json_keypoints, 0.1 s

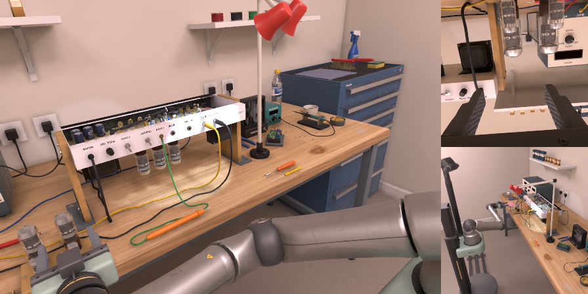R 496 521 940, 100 0 0, 0 100 0, 70. Base. Camera 10 489 1291, 76 -50 -42, -57 -82 -6
{"arm": {"points": [375.7, 520.5, 939.9, 495.8, 475.9, 939.6, 495.6, 565.8, 939.7]}, "base": [0.0, 0.0, 0.000]}

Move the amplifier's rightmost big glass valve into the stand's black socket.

{"done": true}
